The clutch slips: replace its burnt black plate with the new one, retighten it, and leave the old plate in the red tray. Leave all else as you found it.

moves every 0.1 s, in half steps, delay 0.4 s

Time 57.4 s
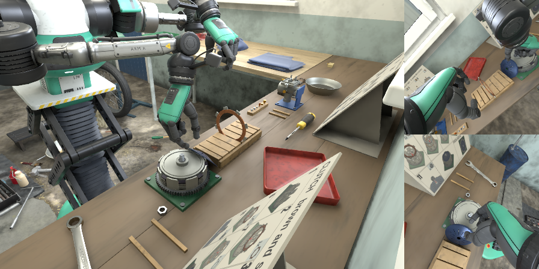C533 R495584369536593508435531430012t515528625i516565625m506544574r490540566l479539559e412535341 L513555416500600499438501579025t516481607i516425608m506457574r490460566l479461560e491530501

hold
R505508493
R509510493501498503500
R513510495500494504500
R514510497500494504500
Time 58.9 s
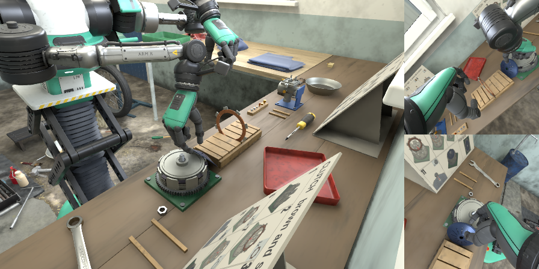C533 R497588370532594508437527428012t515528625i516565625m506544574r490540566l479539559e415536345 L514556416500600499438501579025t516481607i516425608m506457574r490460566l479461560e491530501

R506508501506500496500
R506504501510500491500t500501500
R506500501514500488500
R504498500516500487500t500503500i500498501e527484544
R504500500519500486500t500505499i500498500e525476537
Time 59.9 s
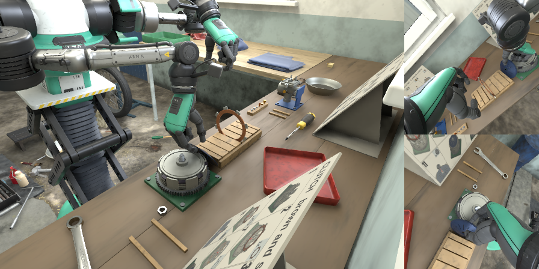C533 R500588373545586522442547433005t515533624i516563625m506544574r490540566l479539559e409537339 L513556416500600499438501579025t516481607i516425608m506457574r490460566l479461560e491530501

R501510494509500493500t501505498i501495498m500500497l500500498
Rm500500497r500500497l500500498
R502510494504498500500t501508497i501494498m500500497l500500498
R503508497504498500500t500507498m500500497r500501497l500501498
Rm500500497
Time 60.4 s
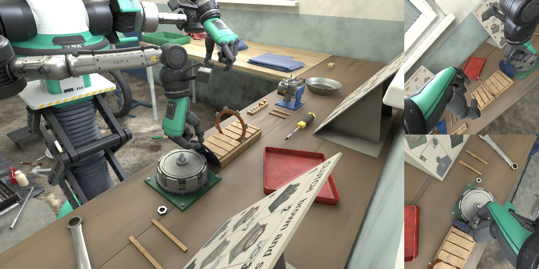C533 R500588373554578531447560440000t516541622i517555623m506544569r491540561l479539555e405539334 L513556416500600499438501579025t516481607i516425608m506457574r490460566l479461560e491530501

R504508495503500499500m500500497l500501499
Rt501508497i501494498m500501498r499501499l500501499
hold
Rm500501499r499501499l500501499
Ri501493498r500501499l500501499
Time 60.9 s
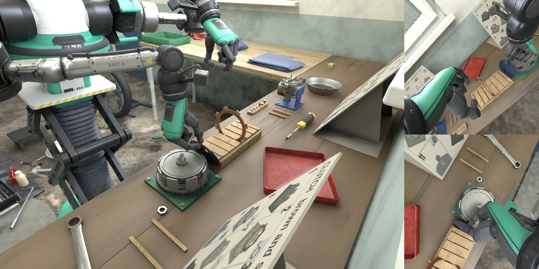C533 R500588373555576533449563441000t516542622i517554623m506544564r491541558l479540552e403540332 L513556416500600499438501579025t516481607i516425608m506457574r490460566l479461560e491530501

R505506498t500505499i500496499
R506504501501500503500t500501500i500499500l500499500
R510502502498500504500t500499500i500501500m500500501r500499501l500499501
R510504502498500504500
R506506501498500504500t500501499
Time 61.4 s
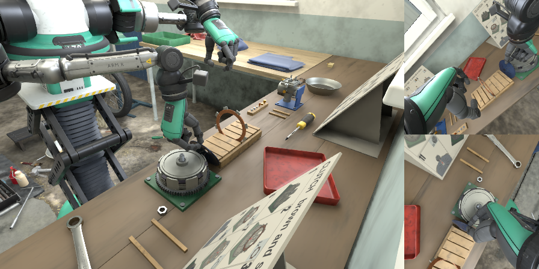C533 R500588373555576534449563441000t516542622i517554623m506545562r490542556l478542551e403540332 L513556416500600499438501579025t516481607i516425608m506457574r490460566l479461560e491530501

R505508498498500504500
R509510499498500506500t500498501i499505502m500499502r500500502l501499502
R510510502496500505500t499492502m500499508r500499506l501499506
R508510501496500505500t499493502i499506502m500499510r500499508l501499508
R505510498t499497501i499499500
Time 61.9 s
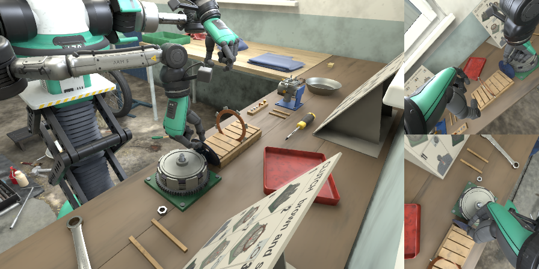C533 R501588374554578532448560440000t516540622i517556624m506545563r490541557l478541552e405539334 L514556416500600499438501579025t516481607i516425608m506457574r490460566l479461560e491530501

R503510497499500502500t500506499i500494498l500500502
R501510494t501513496i502487496m500500498r500501498l500500498
R499510491502500501500t502519493i503482493m500500497r500500497
R499508491504500500500t502518493i503484493m500500497r500500497l501500497
Ri503485493m500500497r500500497
